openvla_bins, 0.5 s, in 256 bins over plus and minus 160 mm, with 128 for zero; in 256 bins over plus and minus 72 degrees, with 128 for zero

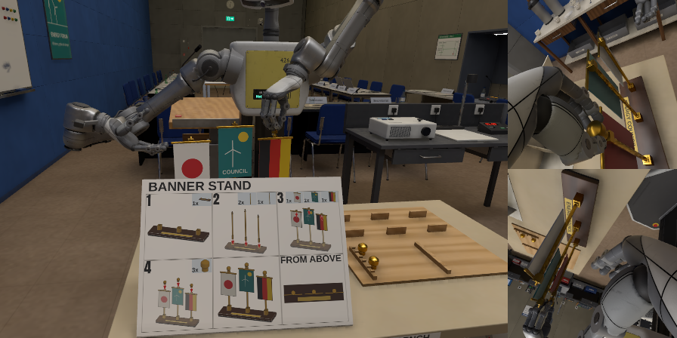R -303 -117 1056, 94 -28 -18, 33 84 44, 104, tips 9 -10 133, 25 112 135, 7 113 135, -11 113 131. L 62 -132 1041, -1 95 31, 81 -17 57, 16, tips 16 -32 134, 26 -65 135, 7 -65 135, -12 -61 131. Base. Camera 509, 2 -95 -31

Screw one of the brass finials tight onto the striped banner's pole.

128 128 128 128 128 128 255 128 128 128 128 128 128 128 128 128 128 128 128 128 132 129 128 128 128 3 128 128 128 128 128 128 128 128 128 128 128 128 128 128 128
